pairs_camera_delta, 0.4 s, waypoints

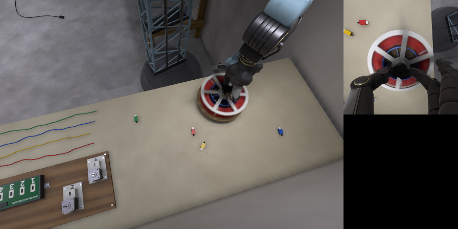R 233 -109 683, -3 35 94, -1 -94 35, 36, tips 0 -30 175, 30 98 175, 0 29 177, -30 95 176. Base. Camera 726, 2 -35 -94

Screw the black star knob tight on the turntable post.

position x=+0 y=+0 z=+0 rotation rx=-1.1 ry=+13.4 rz=+35.7 grip=-14 thumb thumb_x=+0 thumb_y=+15 thumb_z=-4 index index_x=+0 index_y=-2 index_z=+1 middle middle_x=+0 middle_y=-22 middle_z=-7 ring ring_x=+0 ring_y=-1 ring_z=+0 | base forward=+0 left=+0 turn_left=+0.0
